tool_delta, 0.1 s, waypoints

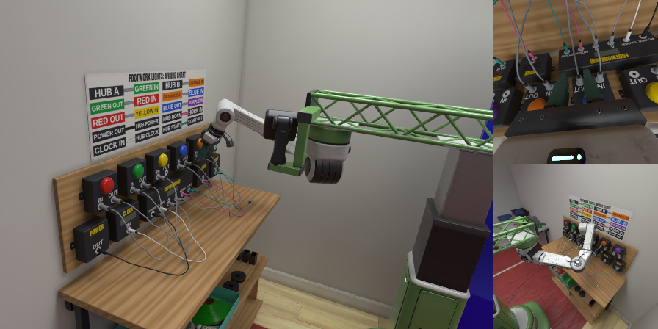R -155 457 1375, -39 91 16, -37 0 -93, 30. Base. Camera 753, 3 33 94, 100 -9 0

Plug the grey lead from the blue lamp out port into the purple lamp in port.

R543479486505501513500 B500500500
